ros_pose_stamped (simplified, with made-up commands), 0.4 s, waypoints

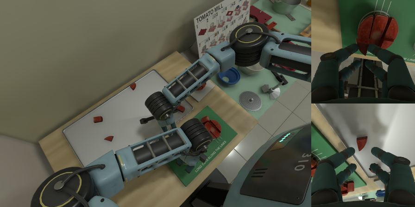R 381 14 906, -1 -24 -97, 93 -36 7, 29, tips 19 -23 131, 19 23 132, -19 22 131, -19 -22 131. L 199 63 933, -24 3 -97, 15 -99 -7, 15, tips 18 15 131, 19 -16 132, -19 -12 130, -19 12 130. Base. Camera 247 207 1554, 31 -29 -90, -64 -76 2
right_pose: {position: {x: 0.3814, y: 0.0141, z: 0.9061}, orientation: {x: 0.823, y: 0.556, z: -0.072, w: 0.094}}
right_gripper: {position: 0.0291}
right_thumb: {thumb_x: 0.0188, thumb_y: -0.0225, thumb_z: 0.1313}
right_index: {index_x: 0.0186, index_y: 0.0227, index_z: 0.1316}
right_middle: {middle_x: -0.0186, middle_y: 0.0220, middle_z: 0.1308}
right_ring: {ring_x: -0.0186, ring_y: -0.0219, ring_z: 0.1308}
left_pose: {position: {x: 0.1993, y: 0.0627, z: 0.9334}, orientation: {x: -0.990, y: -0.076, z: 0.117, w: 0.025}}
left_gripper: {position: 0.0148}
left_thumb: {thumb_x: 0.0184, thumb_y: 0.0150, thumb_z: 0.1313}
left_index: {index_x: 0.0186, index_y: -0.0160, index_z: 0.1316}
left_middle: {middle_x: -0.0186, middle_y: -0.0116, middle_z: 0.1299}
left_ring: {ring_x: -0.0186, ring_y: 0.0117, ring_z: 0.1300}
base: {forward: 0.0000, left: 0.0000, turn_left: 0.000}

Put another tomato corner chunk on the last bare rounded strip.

right_pose: {position: {x: 0.3811, y: 0.0122, z: 0.8798}, orientation: {x: 0.828, y: 0.549, z: -0.071, w: 0.090}}
right_gripper: {position: 0.0202}
right_thumb: {thumb_x: 0.0188, thumb_y: -0.0185, thumb_z: 0.1306}
right_index: {index_x: 0.0186, index_y: 0.0158, index_z: 0.1305}
right_middle: {middle_x: -0.0186, middle_y: 0.0174, middle_z: 0.1303}
right_ring: {ring_x: -0.0186, ring_y: -0.0173, ring_z: 0.1303}
left_pose: {position: {x: 0.1981, y: 0.0622, z: 0.9144}, orientation: {x: -0.989, y: -0.081, z: 0.117, w: 0.028}}
left_gripper: {position: 0.0000}
left_thumb: {thumb_x: 0.0184, thumb_y: 0.0111, thumb_z: 0.1303}
left_index: {index_x: 0.0186, index_y: -0.0099, index_z: 0.1298}
left_middle: {middle_x: -0.0186, middle_y: -0.0116, middle_z: 0.1298}
left_ring: {ring_x: -0.0186, ring_y: 0.0113, ring_z: 0.1298}
